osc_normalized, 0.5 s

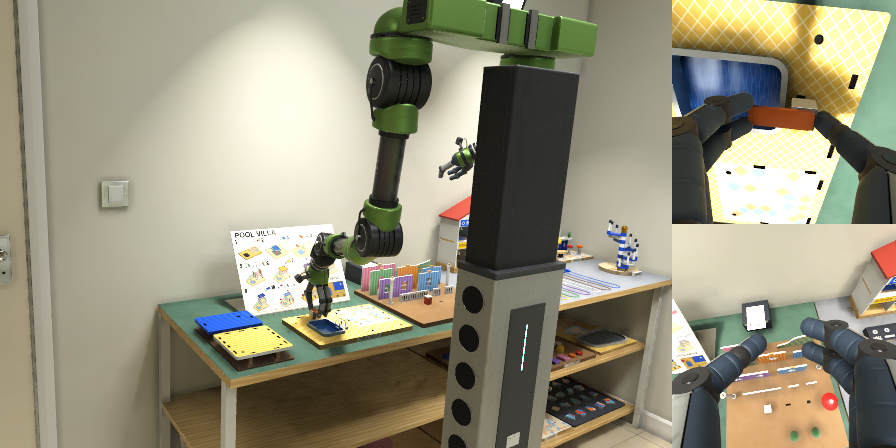R 546 -419 486, 79 -8 -61, -9 -100 2, 29, tips 0 -24 146, 12 22 147, -12 22 147. L 513 140 60, -5 0 -100, 100 0 -5, 51, tips 0 34 145, 12 -34 147, -12 -35 147. Base. Camera -960 1071 680, 82 -55 -19, -55 -83 5

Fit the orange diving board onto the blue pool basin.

[0.000, 0.000, 0.000, 0.000, 0.000, 0.000, 0.54, 0.000, 0.000, 0.000, 0.000, 0.000, 0.000, 0.000, 0.000, 0.000, 0.007, 0.011, -0.023, -0.002, 0.021, -0.014, 0.42, 0.000, 0.000, 0.000, 0.000, 0.000, 0.000, 0.000, 0.000, 0.000, 0.000, 0.000, 0.000]
